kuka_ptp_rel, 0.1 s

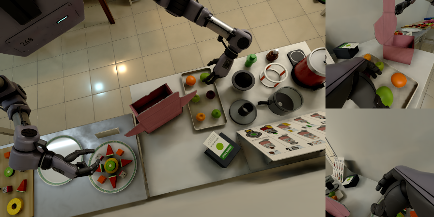R joints -16 16 131 48 -62 30, 403 -165 248, 3 77 -64, 100 -4 0, 31, tips 15 24 124, 22 69 125, 5 69 125, -11 40 66, -27 38 60. L joints 12 42 57 84 -93 -66, 342 475 81, -40 -30 -87, -63 78 3, 82, tips 15 2 124, 25 -95 126, 5 -95 125, -11 -40 67, -27 -38 60. Torso joints 559. Base. Camera 625 90 938, -30 10 -95, 58 80 -10

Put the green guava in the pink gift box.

R: PTP_REL {A1 0.03, A2 0.05, A3 -0.01, A4 0.02, A5 0.01, A6 0.03}
R: GRIP(30.5)
L: PTP_REL {A1 0.51, A2 -0.41, A3 -1.01, A4 -0.55, A5 0.01, A6 -0.63}
L: GRIP(80.3)
L: SET_thumb({thumb_x 0.0, thumb_y -2.1, thumb_z 0.0})
L: SET_middle({middle_x 0.0, middle_y 2.0, middle_z 0.0})
